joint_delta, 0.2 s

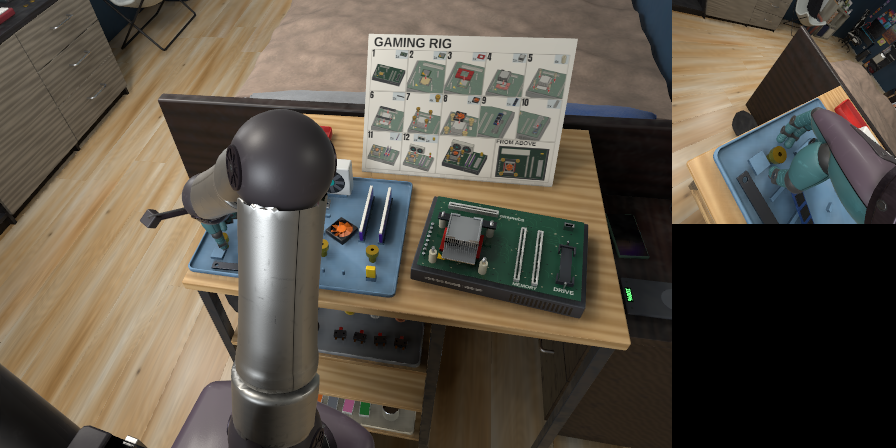R joints 2 24 49 117 -67 20 60, 418 306 42, 0 0 -100, 80 60 0, 35, tips 15 22 125, 24 72 125, 7 72 126, -10 40 66, -21 39 59. Torso joints 561. Base. Camera -109 -193 774, 62 28 -73, 33 -94 -8

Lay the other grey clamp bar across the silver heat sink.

R492501491502490496511499t500500500i500500500m500500500r500500499l501500500 B500500500
